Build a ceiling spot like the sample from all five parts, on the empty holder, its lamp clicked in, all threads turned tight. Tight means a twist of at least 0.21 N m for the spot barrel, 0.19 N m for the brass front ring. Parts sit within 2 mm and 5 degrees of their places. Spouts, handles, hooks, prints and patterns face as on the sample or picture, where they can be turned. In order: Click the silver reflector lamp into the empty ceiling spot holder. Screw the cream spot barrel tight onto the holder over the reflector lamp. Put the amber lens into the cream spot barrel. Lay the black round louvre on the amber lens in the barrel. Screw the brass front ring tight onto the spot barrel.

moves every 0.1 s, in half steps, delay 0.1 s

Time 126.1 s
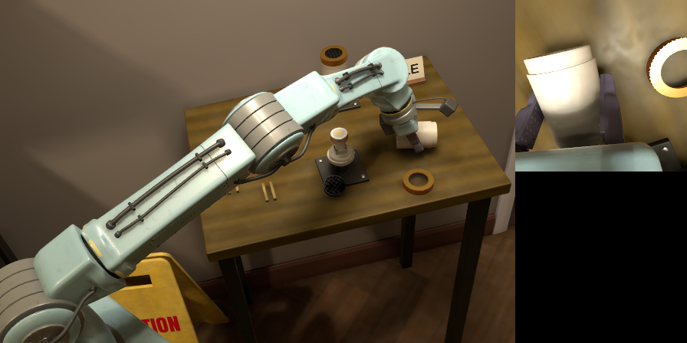C545 R549718480539592493484500401052e479647423

R452498496500572500500
R454500497500570500500
R457502499500564500500e487526527
R465504501498552499500
R477510501500536500500
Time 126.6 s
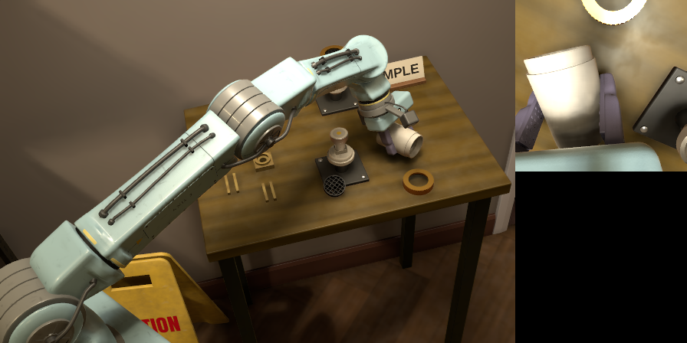C545 R536718479527592471427500431052e473649432

R486512501500520500500
R496510498500508500500
R498508499
hold
hold
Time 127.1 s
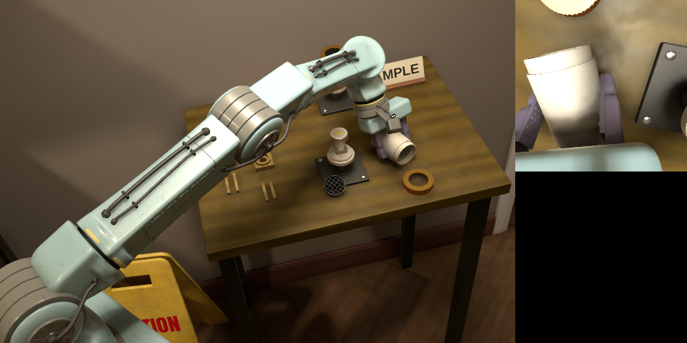C545 R532720479521592467416500446052e472653434

hold
R502500501500500500513
hold
hold
hold
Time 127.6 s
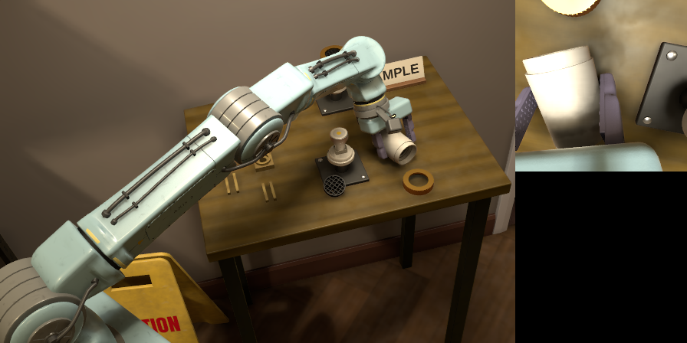C545 R533720479521592467416500446066e472654434

R498500499
R496500498
R493500496502500501500
R494500499508500507500
R497500501518500512500
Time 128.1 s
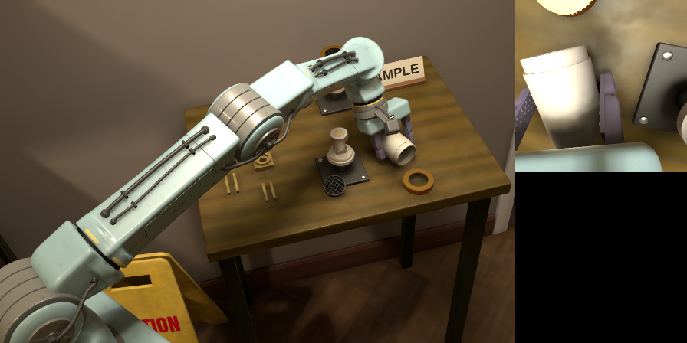C545 R532720478521592468416500446066e472652433

R499502502535500524500
R496502503549500532500
R495500504558502536500
R493498508559502537500
R496496507561502538500
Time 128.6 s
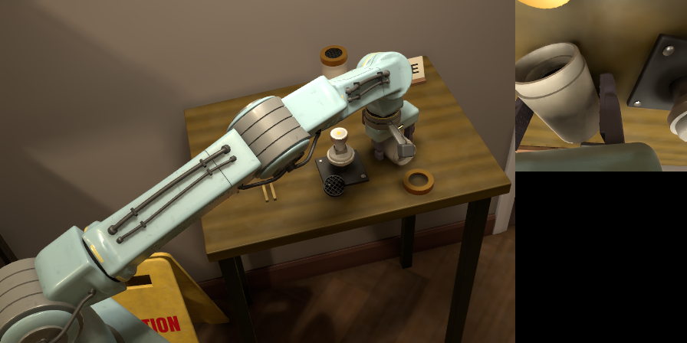C545 R531721479496600506416500446066e482646418

R497496505556500535500
R497496505544500529500
R498498504529500518493
R503500504515500510500
R505502503504500505460
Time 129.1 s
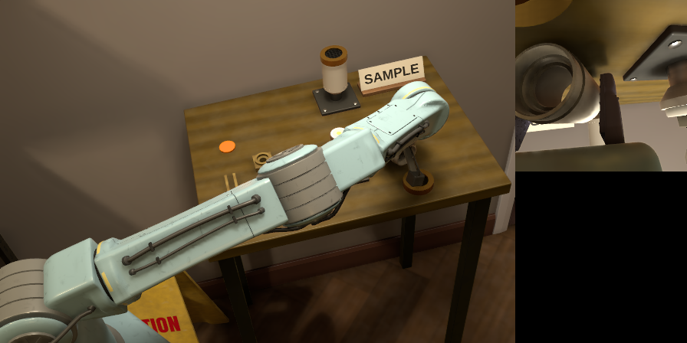C545 R530719480472586542416500446060e492653400

R503500504500502500460
R499500502500500500460
R500500500500500500490
R500502500500500500490
R500500500500500500490
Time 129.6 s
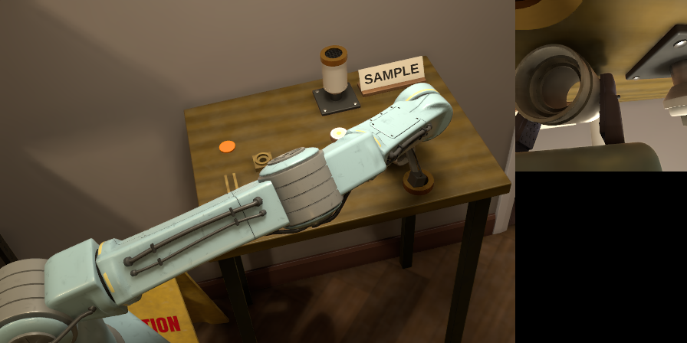C545 R531719481472586543416499446052e492655400

hold
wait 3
R500492500
R498484499496498498500
R497472496492496493500
R494466494487494491500
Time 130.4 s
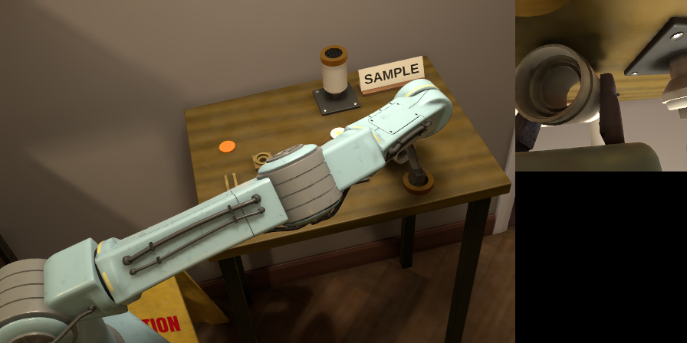C545 R531717481472587541416499445052e492654401

R491454491479490484500e484450516
R488450489472486480500
R484446487465482472500
R484448484461478467500
R482448483460476464500
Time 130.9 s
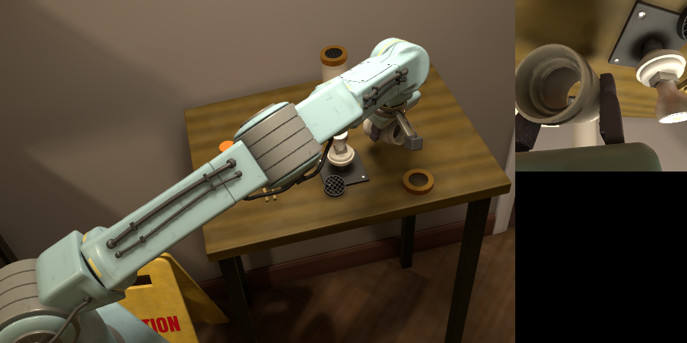C545 R527705478487598516424501435052e486639406

R484448484461476463500
R484448484465478460500
R484446484466478458500
R484446484467476457500e442436523
R484446487468476455500e440440522
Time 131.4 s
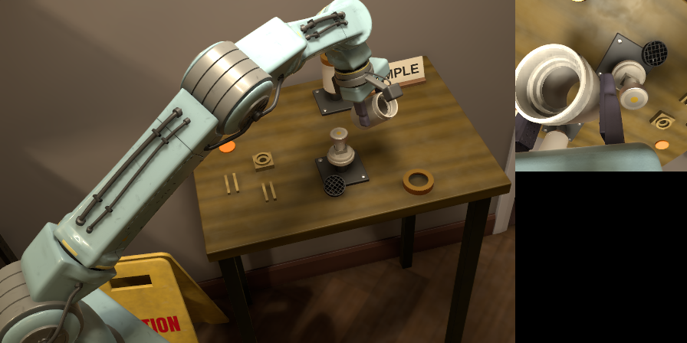C545 R523691473524596484439501421052e472619415

R487456486469476453500e440446522
R489468487472476452500
R491486491475478454500
R494500494479478456500
R499516497484482464500
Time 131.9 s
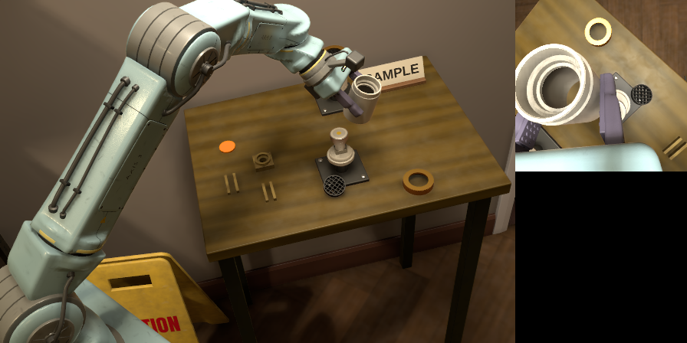C545 R520682470566570471458502409052e456606421

R501522498487486470500
R501524498491490479500
R501518498496494486500
R501510498498496495500
hold
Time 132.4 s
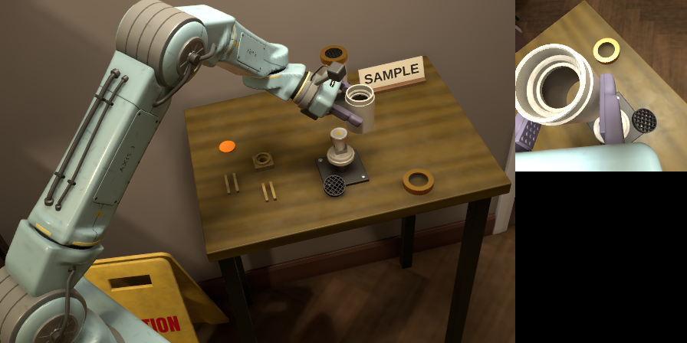C545 R520687470582551474468502405052e451608428

R500500500500500500500
hold
R498500499
R489500499
R480500498
R466500495
R458500493498502499500e488488498
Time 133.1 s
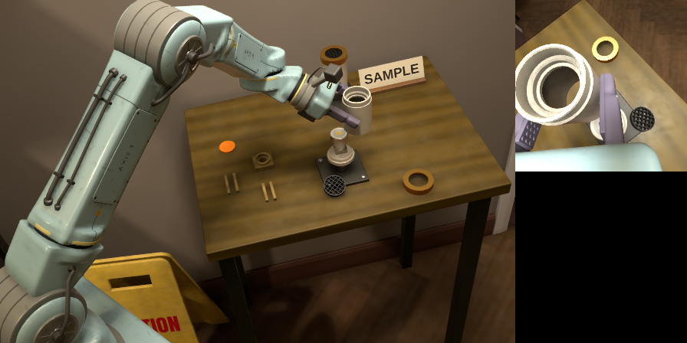C545 R518688469582551474469501405052e450607428

R464504494e491494500
R477512496
R488522498
R494534499
R500542500
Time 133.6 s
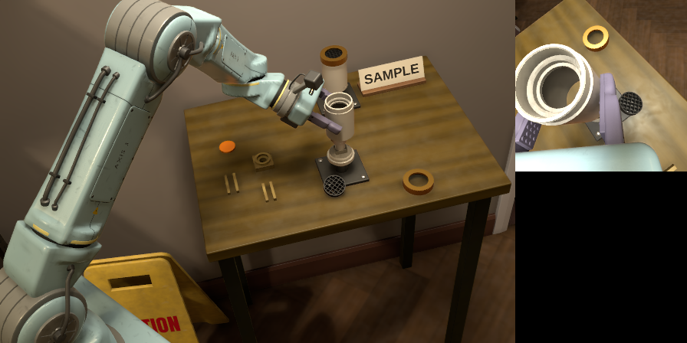C545 R510691468582551473468501405052e448608429

R502544501
R500540500
R500532500
R500524500
R500516500
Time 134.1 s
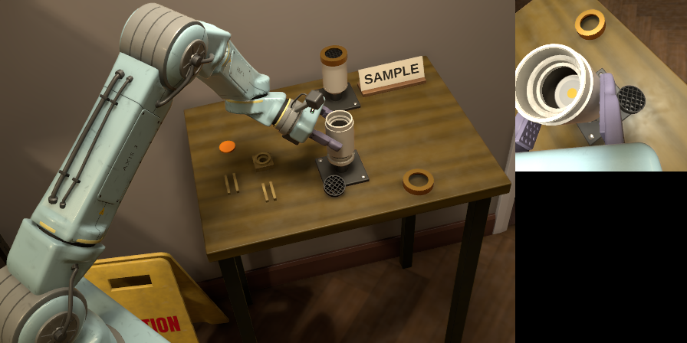C545 R510701468582551473468501405052e450613433

R500510500
R501506503
hold
hold
R502500501
hold
hold
hold
R500500500
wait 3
R500500500500500500520
hold
